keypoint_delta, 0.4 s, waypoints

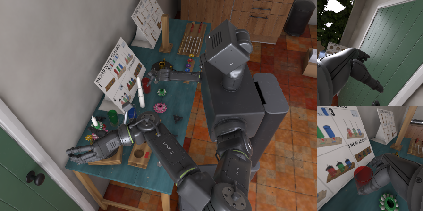R -124 1162 1128, -59 81 -1, -1 0 100, 74, tips 13 -4 104, 18 83 105, 3 83 105, -10 83 102, -24 83 88. L -253 616 367, -92 26 30, 36 21 91, 81, tips 13 10 103, 18 -89 104, 3 -89 105, -11 -90 102, -24 -88 86. Base. Camera 2066, -4 78 62, 100 5 0

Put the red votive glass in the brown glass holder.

R488521499501500495501500504t500500500i500500500m500500500r500500500 L500500500500500501500500501 B500500500
